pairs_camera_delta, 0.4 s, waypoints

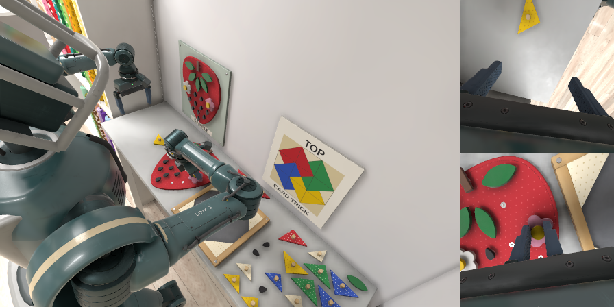R -129 78 910, 20 56 80, 51 64 -57, 22. L -384 -195 963, -10 71 70, -69 46 -56, 110. Base. Camera 742, 9 -71 -70

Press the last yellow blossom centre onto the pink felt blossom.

R: position x=-1 y=+9 z=+9 grip=-10 | L: position x=+0 y=+0 z=+0 | base forward=+0 left=+0 turn_left=+0.0
